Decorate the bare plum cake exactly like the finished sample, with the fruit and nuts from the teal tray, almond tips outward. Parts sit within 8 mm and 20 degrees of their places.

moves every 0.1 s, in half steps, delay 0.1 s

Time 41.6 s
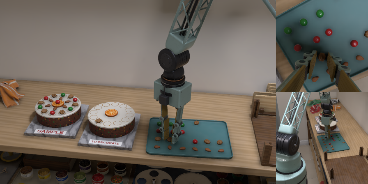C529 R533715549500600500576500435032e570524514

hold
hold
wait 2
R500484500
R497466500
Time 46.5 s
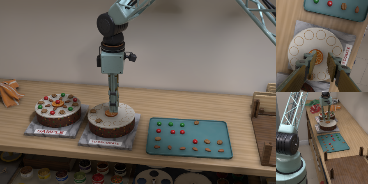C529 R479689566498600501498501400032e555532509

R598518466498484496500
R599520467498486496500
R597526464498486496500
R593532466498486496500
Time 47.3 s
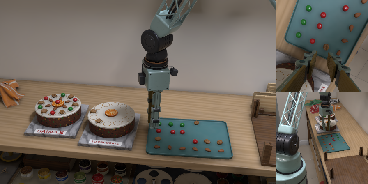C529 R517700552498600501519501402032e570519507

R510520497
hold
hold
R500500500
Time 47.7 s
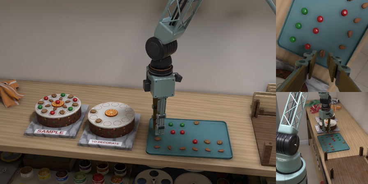C529 R521705551499600500521500402032e569521509

R500504500
R500518500
R500534500500502500500
R500542500
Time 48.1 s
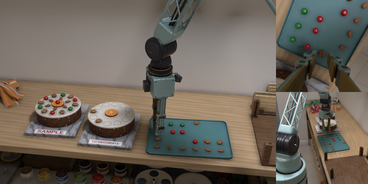C529 R521706551500600500521500402032e568522509

R500538500500502500500
R500528500
R500518500
R500508500
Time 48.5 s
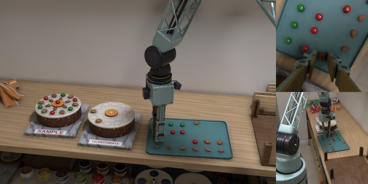C529 R521714551500600500520500402032e565527512

R500502500
hold
R500500500500500500484
hold
hold
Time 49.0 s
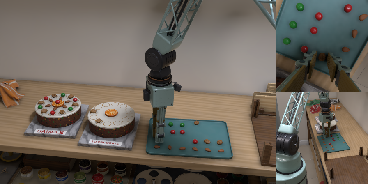C529 R521715551500600500520500402032e564527513

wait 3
R500500500500500500497
hold
hold
R500484500
R497468500500502500500
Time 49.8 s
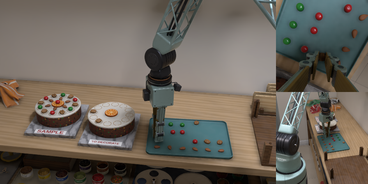C529 R521715551500600500520500402019e564527513

R486446510500508500500
R468438521500514500500
R448432535500518500500
R437436541498522499500
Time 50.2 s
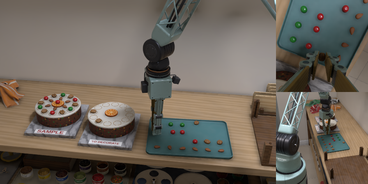C529 R518706553499600500515500401019e567522509

R428444547498524499500
R424452549500524500500
R425462547502524501500
R432474545502522501500
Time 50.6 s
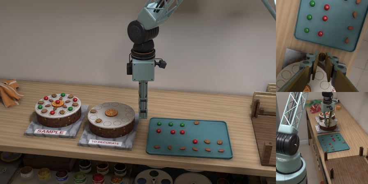C529 R504693562500600499498499400019e566523509

R447492533502516501500
R465508522502510501500
R483512510
hold
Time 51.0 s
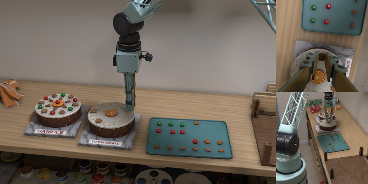C529 R493690569501600499486499401019e561529512

R500500500
hold
R500504500
R500518500
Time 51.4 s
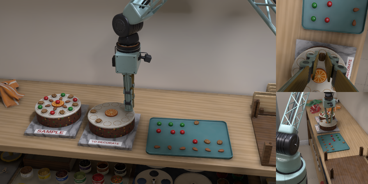C529 R492691569500600500486500401019e561529512

R498536499
R498538499
R500524500500500500508
R500508500
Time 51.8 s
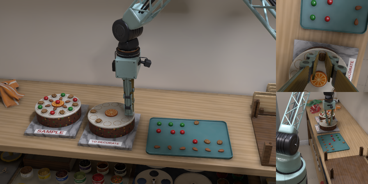C529 R492697569501600500486500401019e559532513

hold
hold
hold
hold
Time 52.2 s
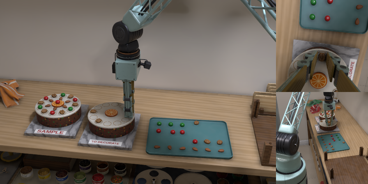C529 R492698569500600500486500401027e558533514

R503482500
R508464499502498501505
R539456491502488501500
R573466481500476500500
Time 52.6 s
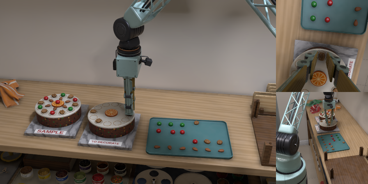C529 R493693569500600501487501401028e560531512

R599484472498466499500
R607494470498462499500
R610504470498460499500
R610506470497460498500
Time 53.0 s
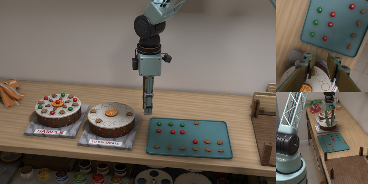C529 R513690564499600501512501401032e571519509

R610510470498460496500
R609514472499460494500
R609514472498460496500
R607518470498460496500
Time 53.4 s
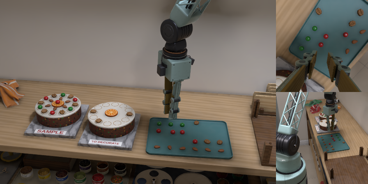C529 R536692557498600501540502408032e583511507

R609520472498460496500
R608522469499460494500
R606522472499460494500
R604524471498460496500
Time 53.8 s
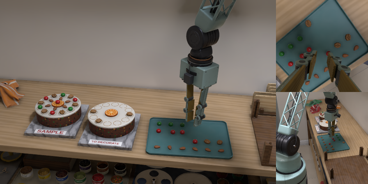C529 R558696551498600501565502424032e592507508

R600528473498462496500
R593534476500464497500
R570532481501472496500
R544528487499482494500
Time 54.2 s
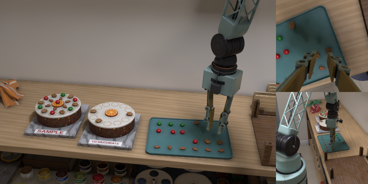C529 R578702546498600501583502444032e600506512

R517516493498490496500
R506506499
R502500501500500497500
hold
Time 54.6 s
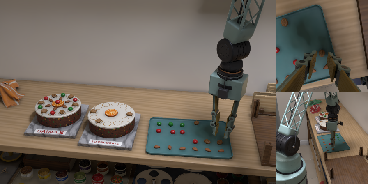C529 R582705544499600500586501449032e601507516

hold
R499516502500502500500
R499534502500504500500
R499544502
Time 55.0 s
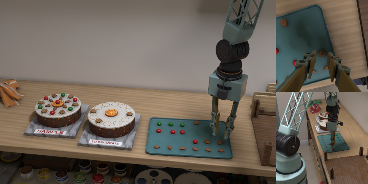C529 R582707545500600500586500448032e600508516

R501538498
R501528498
R500520500
hold
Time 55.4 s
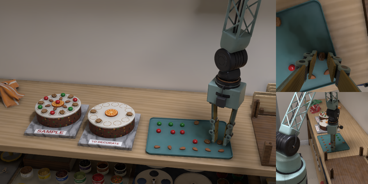C529 R582715545500600500585500448032e596514523

hold
hold
R500500500500500500484
hold
hold
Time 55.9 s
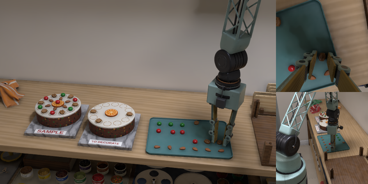C529 R582715545500600500585500448030e596515524

hold
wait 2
R498482499
R493464503
R466452513500502500500
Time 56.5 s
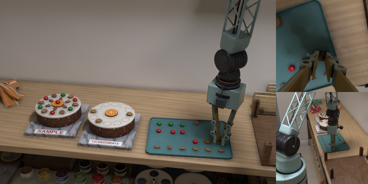C529 R582714545500600500585500448019e596514523

R436452528
R412458538498504499500
R403460544
R397468545502504501500
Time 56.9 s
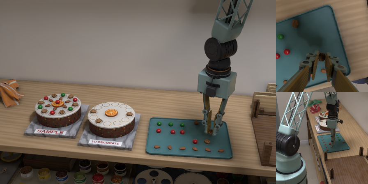C529 R571704549501600500584499446019e595510515

R395472543
R395474543502504504500
R396476546
R396478546499504504500
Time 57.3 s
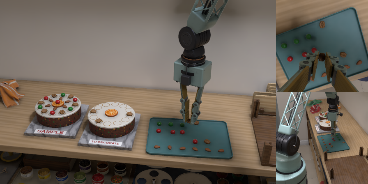C529 R550698559502600500583498444019e587512512

R394482545500504503500
R394482545502504504500
R394484545
R396484546502504504500
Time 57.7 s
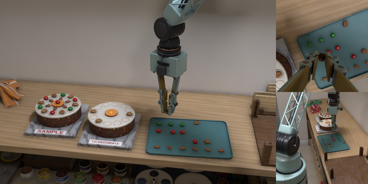C529 R528693568502600499581498442019e578518514

R395488548
R393488547502504504500
R396492546
R400496544504504505500
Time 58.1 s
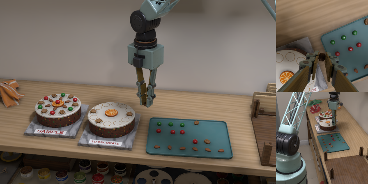C529 R506690578502600499580498440019e568527517

R407502542
R428510532502502504500
R453514521
R476512510
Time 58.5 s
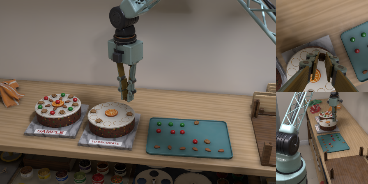C529 R488689586502600499579498438019e559538521

hold
hold
hold
R500518500
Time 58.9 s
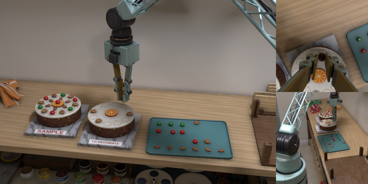C529 R485691587500600500579500438019e557540521

R501536498500502500500
R500540500
R500526500500500500510
R500510500502500501508
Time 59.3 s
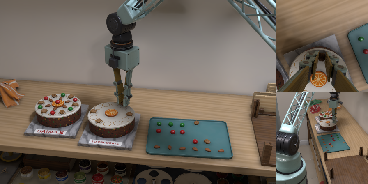C529 R485696587500600500578500437019e556543523

hold
hold
hold
hold
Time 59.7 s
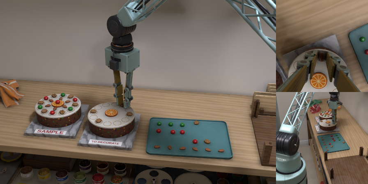C529 R485698587500600501578501437027e556543523

R500482500
R506466499498498499505
R537454497498492499500
R571462494500486500500
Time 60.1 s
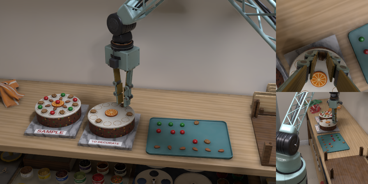C529 R485694587500600500578500438027e557541522

R599474492500482500500
R610488490498478499500
R613502490498478499500
R616504489497478498500
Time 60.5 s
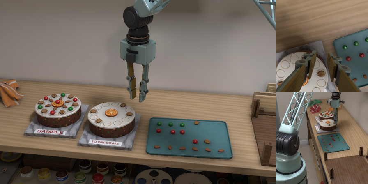C529 R503689585499600501585501448032e568529520

R614506488498478496500
R613514490498476496500
R614518488498476496500
R613522490498478496500
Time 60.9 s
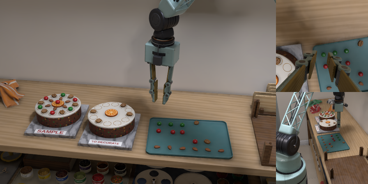C529 R527690583498600501593502463032e581520520

R610526490498478496500
R609530489499478494500
R602538491501478496500
R589544492500480497500
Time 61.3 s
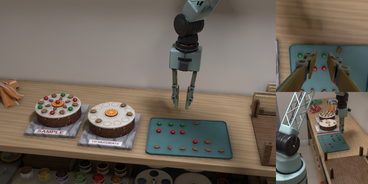C529 R550696581498600500598502479032e592516522

R561544494498484496500
R534538497498490496500
R511522498501496496500
hold
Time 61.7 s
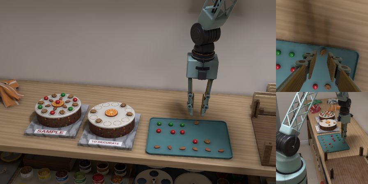C529 R563704579499600500600501490032e596518528

hold
hold
R500518500
R500536500
